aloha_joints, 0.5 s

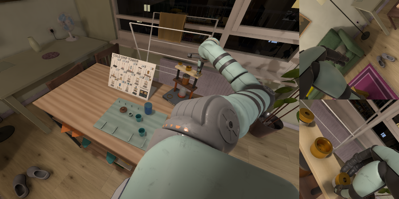R joints -49 57 61 90 73 -92 77, 54 -788 285, 0 0 -100, 1 -100 0, 24, tips 13 19 104, 20 54 105, 5 57 106. L joints 81 86 -47 106 118 -103 73, 460 318 527, 0 0 -100, -100 0 0, 81, tips 13 10 103, 18 -89 104, 3 -90 105. Torso joints 425. Base. Head -63 46. Camera 29 -73 699, 31 -62 -72, -89 -46 0
[1.415, 1.502, -0.814, 1.851, 2.065, -1.796, 1.278, 1.00, 0.013, 0.010, 0.103, 0.018, -0.089, 0.104, 0.003, -0.090, 0.105, -0.848, 0.998, 1.070, 1.575, 1.266, -1.612, 1.339, 0.30, 0.013, 0.019, 0.104, 0.020, 0.054, 0.105, 0.005, 0.057, 0.106, 0.425, 0.000, 0.000, 0.000, -1.098, 0.800]

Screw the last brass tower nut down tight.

[1.415, 1.502, -0.814, 1.851, 2.065, -1.796, 1.278, 1.00, 0.013, 0.010, 0.103, 0.018, -0.089, 0.104, 0.003, -0.090, 0.105, -0.840, 1.029, 1.039, 1.572, 1.257, -1.703, 1.536, 0.06, 0.015, 0.044, 0.096, 0.018, 0.043, 0.102, 0.005, 0.043, 0.101, 0.425, 0.000, 0.000, 0.000, -1.096, 0.799]
